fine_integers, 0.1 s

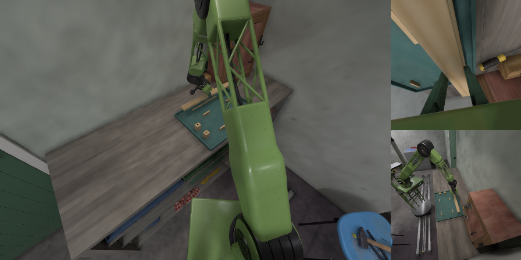R 877 163 95, 34 -36 -87, 74 68 1, 35. Base. Camera 16 201 784, 62 4 -78, 6 -100 0
87703,16269,9538,10716,24230,-2683,3515,0,0,0

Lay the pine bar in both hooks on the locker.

88113,13212,12275,11641,24381,-1817,0,8,11,-1
